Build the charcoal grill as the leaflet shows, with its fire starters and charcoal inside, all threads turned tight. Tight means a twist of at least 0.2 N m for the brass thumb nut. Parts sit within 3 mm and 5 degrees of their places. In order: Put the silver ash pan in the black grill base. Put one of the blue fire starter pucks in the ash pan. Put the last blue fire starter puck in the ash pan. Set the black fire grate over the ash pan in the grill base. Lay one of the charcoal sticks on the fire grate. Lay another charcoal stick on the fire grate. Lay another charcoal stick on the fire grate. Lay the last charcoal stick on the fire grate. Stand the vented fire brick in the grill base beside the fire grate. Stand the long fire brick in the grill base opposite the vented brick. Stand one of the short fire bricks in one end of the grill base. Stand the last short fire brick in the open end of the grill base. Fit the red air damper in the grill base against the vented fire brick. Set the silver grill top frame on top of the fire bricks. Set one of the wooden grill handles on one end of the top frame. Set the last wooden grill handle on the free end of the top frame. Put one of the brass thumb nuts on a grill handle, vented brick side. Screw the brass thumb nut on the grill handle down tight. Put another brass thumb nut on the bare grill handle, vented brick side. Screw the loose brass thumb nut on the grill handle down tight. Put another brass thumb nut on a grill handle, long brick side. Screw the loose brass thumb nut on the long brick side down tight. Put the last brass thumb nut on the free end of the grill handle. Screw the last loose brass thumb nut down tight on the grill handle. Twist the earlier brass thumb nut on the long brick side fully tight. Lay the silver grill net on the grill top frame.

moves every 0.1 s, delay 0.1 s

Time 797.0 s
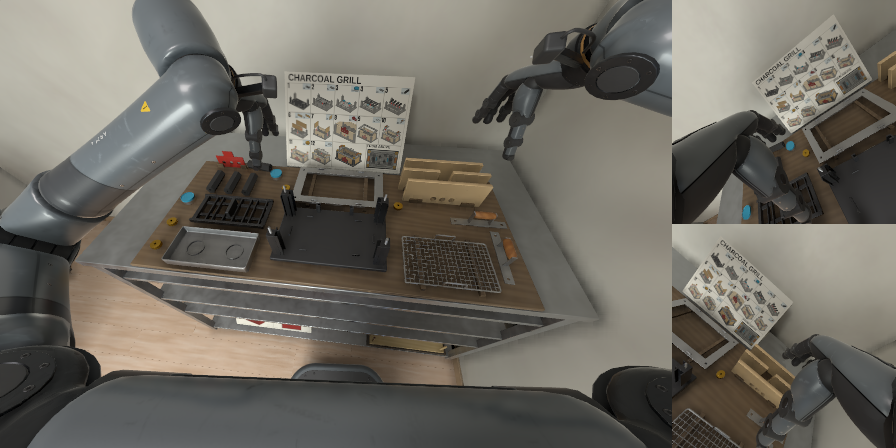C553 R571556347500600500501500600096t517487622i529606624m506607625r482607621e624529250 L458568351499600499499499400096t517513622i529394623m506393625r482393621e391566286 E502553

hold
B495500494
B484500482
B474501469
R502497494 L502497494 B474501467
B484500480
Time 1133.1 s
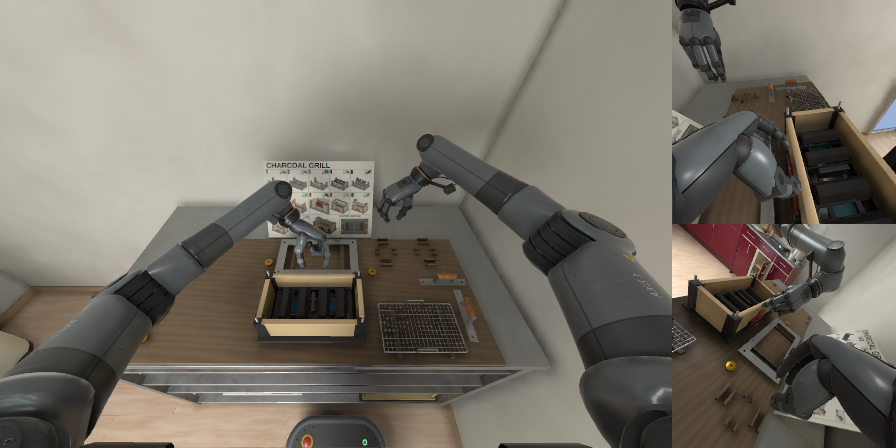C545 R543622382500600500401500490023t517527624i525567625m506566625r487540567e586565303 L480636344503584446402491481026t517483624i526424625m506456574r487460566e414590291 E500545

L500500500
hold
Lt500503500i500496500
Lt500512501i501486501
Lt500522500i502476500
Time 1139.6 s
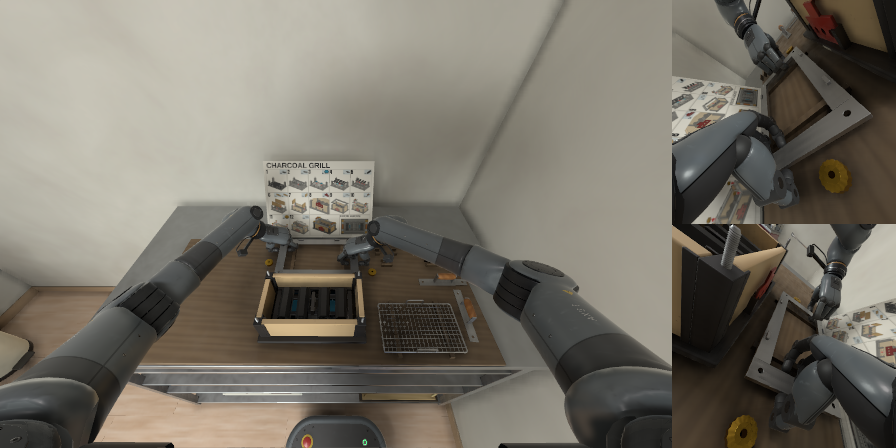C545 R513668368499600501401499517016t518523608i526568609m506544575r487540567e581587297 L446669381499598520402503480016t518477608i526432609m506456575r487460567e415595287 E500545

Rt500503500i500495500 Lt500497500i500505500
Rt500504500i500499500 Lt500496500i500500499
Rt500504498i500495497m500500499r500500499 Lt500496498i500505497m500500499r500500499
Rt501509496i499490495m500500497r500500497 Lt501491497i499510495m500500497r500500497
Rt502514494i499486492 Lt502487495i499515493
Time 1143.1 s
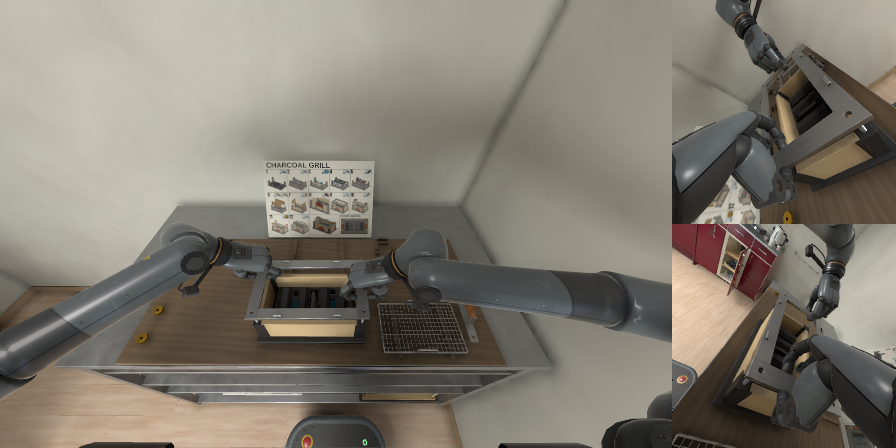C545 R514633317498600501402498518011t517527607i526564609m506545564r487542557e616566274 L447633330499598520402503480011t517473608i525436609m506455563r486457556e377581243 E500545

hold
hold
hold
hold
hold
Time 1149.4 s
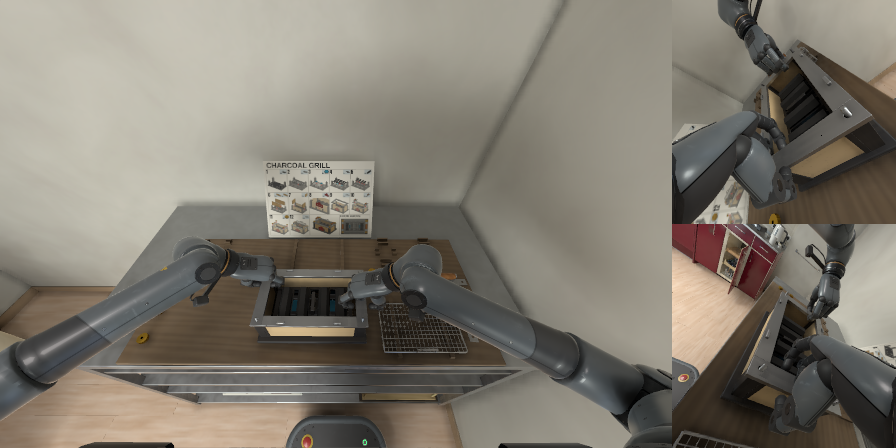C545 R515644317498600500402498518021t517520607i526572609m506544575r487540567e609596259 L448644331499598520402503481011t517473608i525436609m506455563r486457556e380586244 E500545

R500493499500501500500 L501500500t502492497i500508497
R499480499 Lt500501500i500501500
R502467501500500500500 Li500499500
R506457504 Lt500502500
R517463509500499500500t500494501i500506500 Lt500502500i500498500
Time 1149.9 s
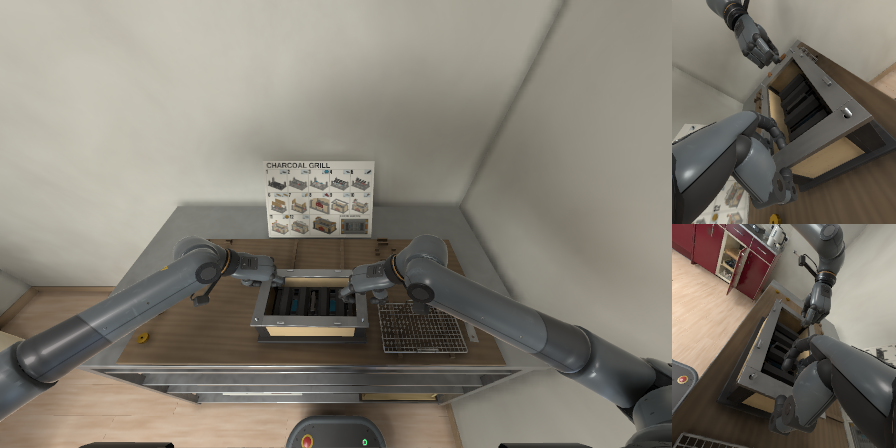C545 R516629318498600500402498518022t517520607i526573609m506544575r487540567e612592261 L448644331499598520402503481014t517475608i526434609m506455563r486457556e380586244 E500545

R533481515500498499500t500488508i501511508 Lt500503500i500498499
R545498520t500485514i501516515 Lt500507500i501493499m500501504r500501504
R548508522500499500500t500487514i501513514 Lt500504500m500500506r500501505
R548513522500499500500 Lm500500506r500501505
R548514522 Li500499500m500500506r500501505
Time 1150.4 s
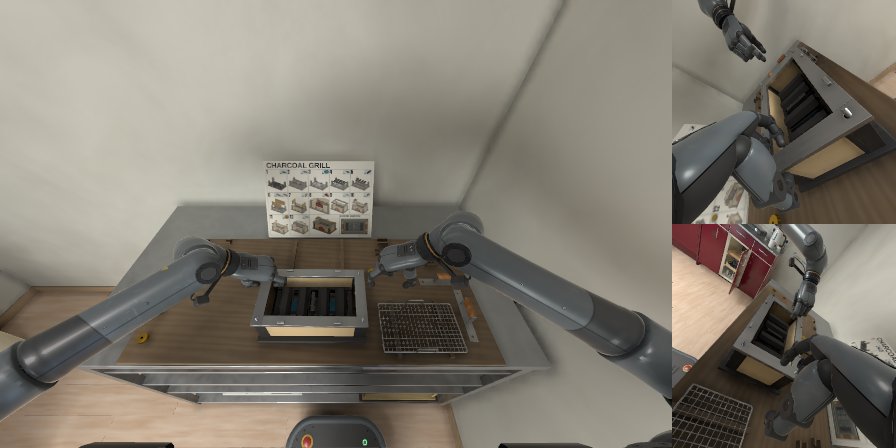C545 R537629328498600501401498516049t517503623i528591625m506544575r487540567e618583257 L448644331499598520402503481023t517481608i526427609m506456569r487458561e379586244 E500545

R547514522500499499500 Lm500500505r500501505
R547514522500498499500t500499500 Lm500500504r500501504
R547514522 L497493500
R547514522 L494479500499498498500
R547514522500499499500 L483470499498497495500
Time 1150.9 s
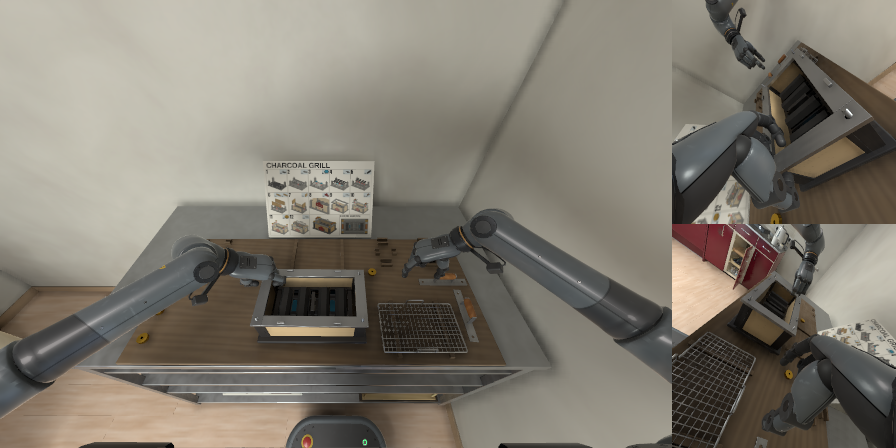C545 R562637340498600501401498514050t517502624i528591625m506544575r487540567e619581257 L447640331500598520402504480023t517481608i526427609m506456574r487460566e378584243 E500545

R547514522 L469468499498496494500
R546514521500499499500 L459469499498495493500
R545516521500498499500 L455471499497495493500
R536520517 L454473499497496493500
R522524510 L454473500498496494500
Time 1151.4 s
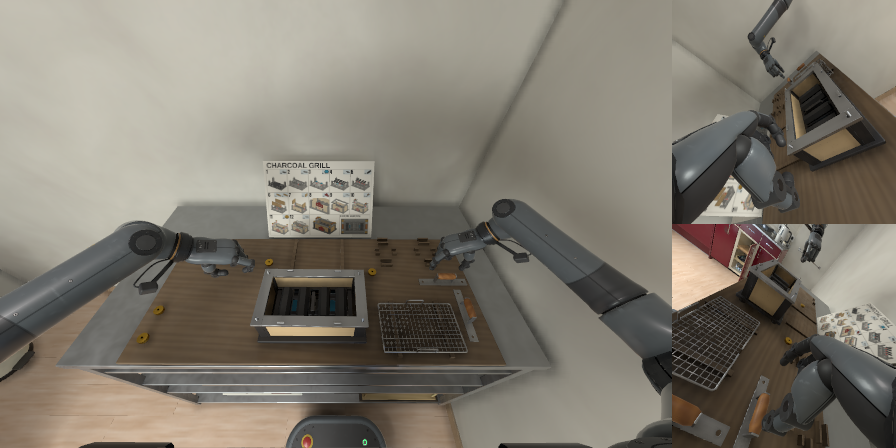C545 R587646353499600500401499511050t517501624i528591625m506544575r487540567e614584265 L425622329512598516406516471023t517481608i526427609m506456574r487460566e374573233 E500545

R510520504 L453473500498495494500
R503510501 L453473499497495493500
L453477498497496493500
L452484498497495492500
L461497499497495492500
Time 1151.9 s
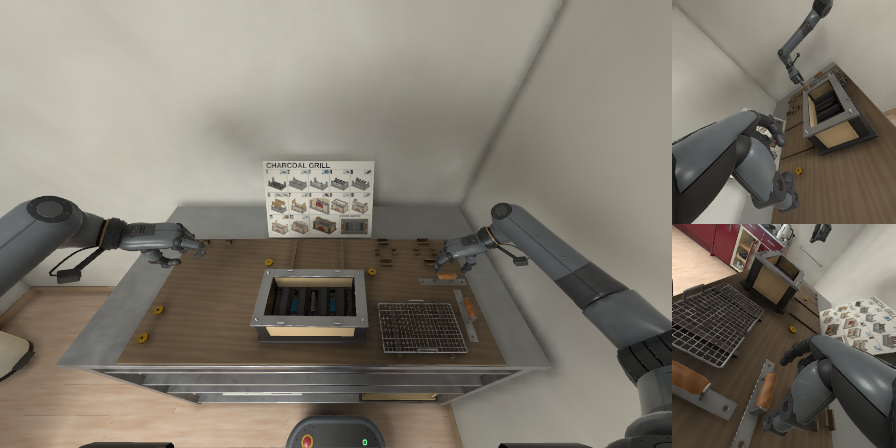C545 R588650353499600501401499511050t517501624i528591625m506544575r487540567e612586267 L403611328522596515411526463023t517481608i526427609m506456574r487460566e374573228 E500545

L477513500497496494500
L491518501498497497500
hold
L500503500
hold
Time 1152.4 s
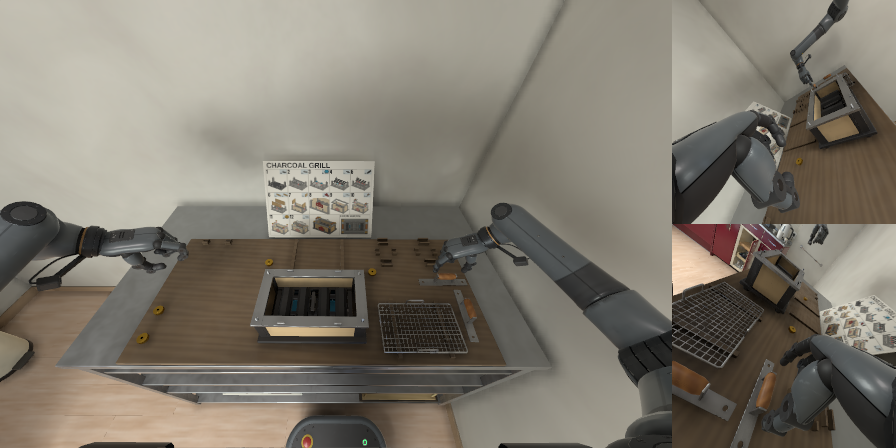C545 R588651353500600501401499511050t517501624i528591625m506544575r487540567e613586267 L397616328527595513414530459023t517481608i526427609m506456574r487460566e375576228 E500545

hold
hold
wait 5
L499500500
hold
hold
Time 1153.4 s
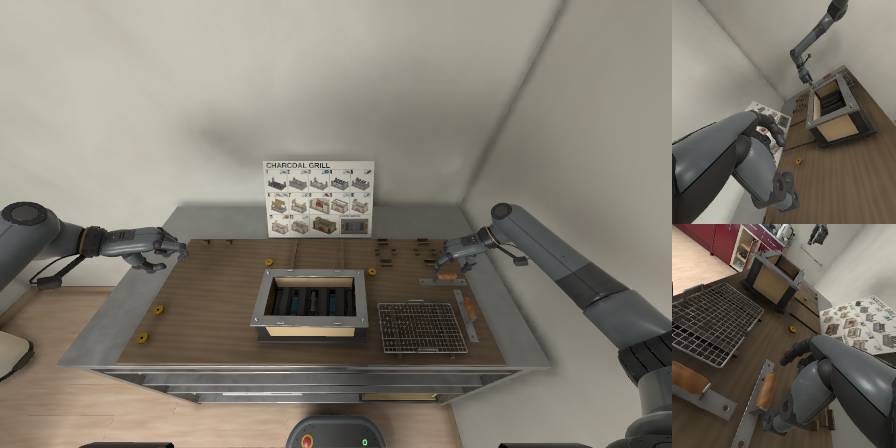C545 R588650353500600501401499511050t517501624i528591625m506544575r487540567e613586267 L397616328527595513414530459023t517481608i526427609m506456574r487460566e375576229 E500545

hold
R499508500501499500500
R498516499
R498520499
R499519500
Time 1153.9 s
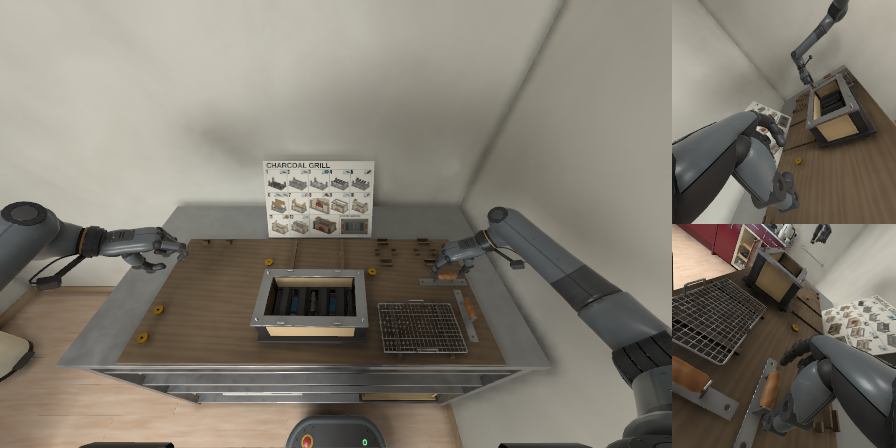C545 R588656353499600501401499511050t517501624i528591625m506544575r487540567e611588268 L397616328527595513414530459023t517481608i526427609m506456574r487460566e375576229 E500545

R500515500
R500509500
hold
hold
Rt500502499i500498499
Rt501505495i500496496
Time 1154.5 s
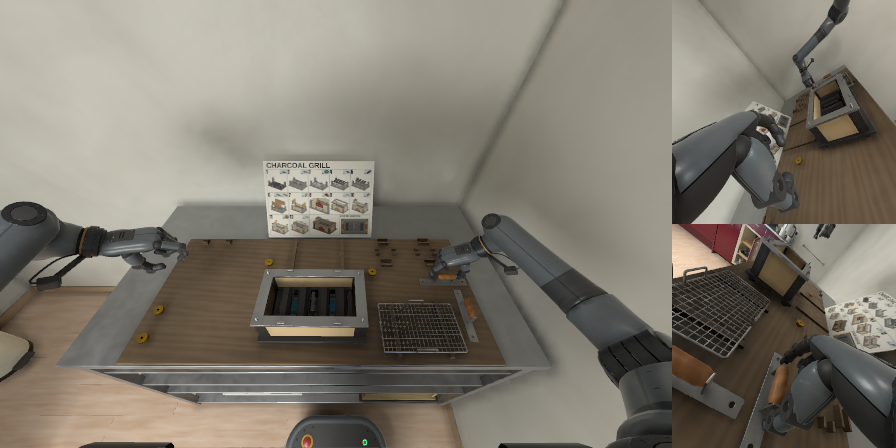C545 R587660353500600502401499511049t517502623i528590625m506544575r487540567e609590268 L397616328527595513414530459023t517481608i526427609m506456574r487460566e375576229 E500545

Rt501506493i500495494
Rt500505493i500496493
Ri500496493
R500500500t500498502i500496493
Rt500502501i500498500
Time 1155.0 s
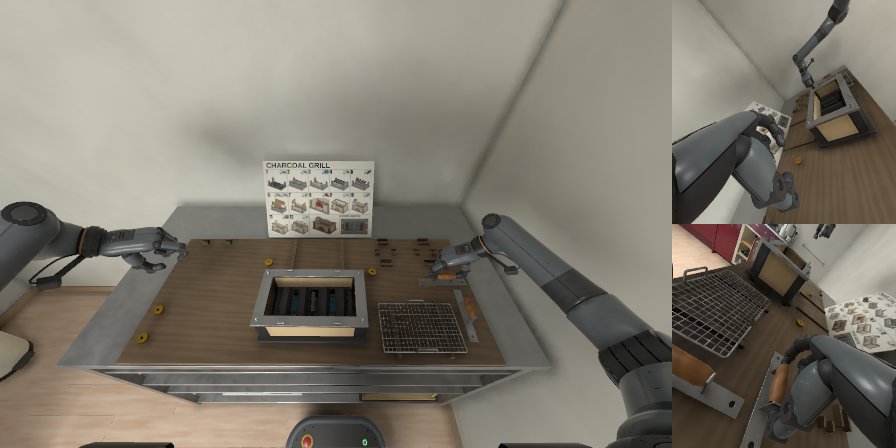C545 R587660353500600501401499511040t517507617i527583614m506544575r487540567e609590268 L397616328527595513414530459023t517481608i526427609m506456574r487460566e375576229 E500545

R500500500t500509499i499494502m500500498r500500498
Rt501517496i499490502m500500497r500500497
Rt501517497i499487499
Ri499486498m500500497r500500497
Rt502514498m500500497r500500497
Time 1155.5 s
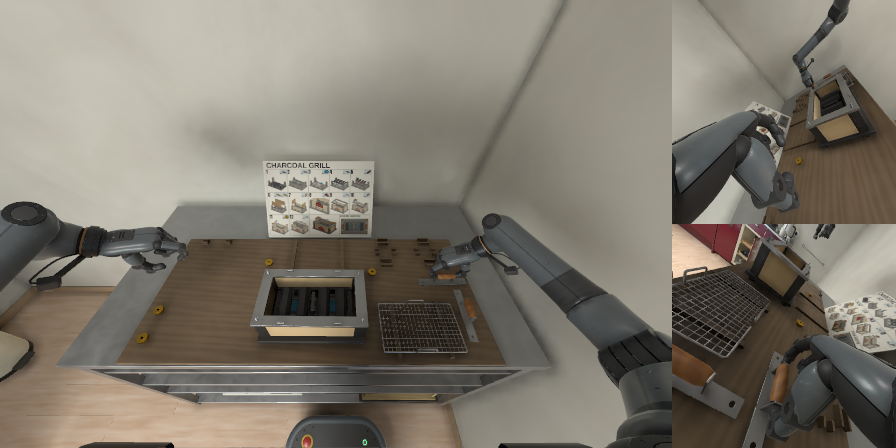C545 R587660353499600502401499511036t516511616i527583617m506544572r487540563e609590268 L397616328527595513414530459023t517481608i526427609m506456574r487460566e375576229 E500545

R500500500500500500500m500500497
Rm500500497r500500497
hold
R500498500m500500497r500501497
R498489500499505499500
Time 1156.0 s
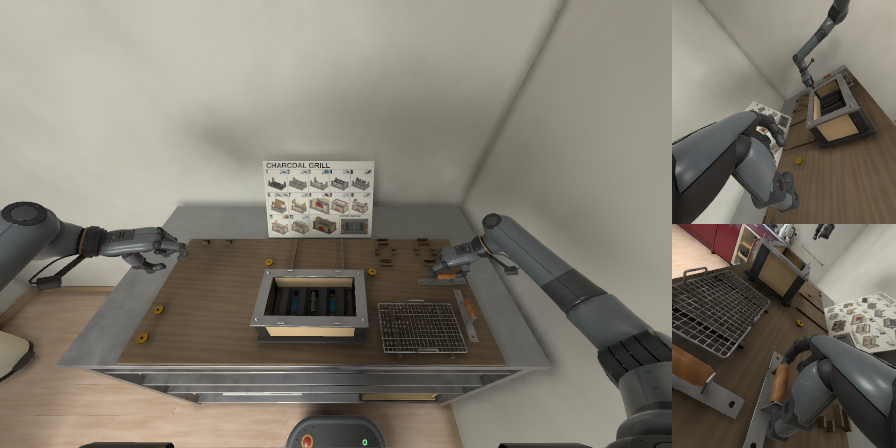C545 R587660353499600501401499511036t516511616i527582617m506544567r487541559e609590268 L397616328527595513414530459023t517481608i526427609m506456574r487460566e375576228 E500545

R496480499498511498500t503514498m500500497r500501498
R490474497497515497500
R483473495497517497500
R475475494497518497500m500501499r500501499
R469479493497518497500
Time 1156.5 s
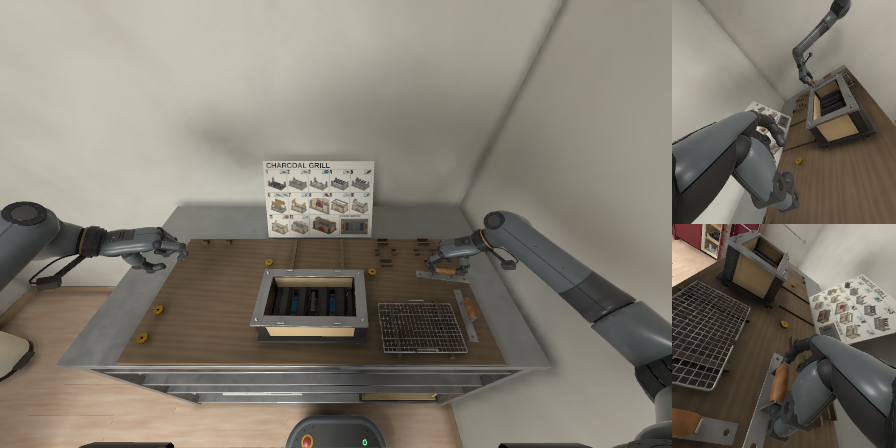C545 R581648351504600496407505537036t517511616i527583617m506544564r487542557e616585261 L397616328527595513414530459023t517481608i526427609m506456574r487460566e375576229 E500545

R466482492496518497500e509489490
R466482492496519497500e507490494
R467481492496519497500
R466482491497518498500
R466482491497518498500
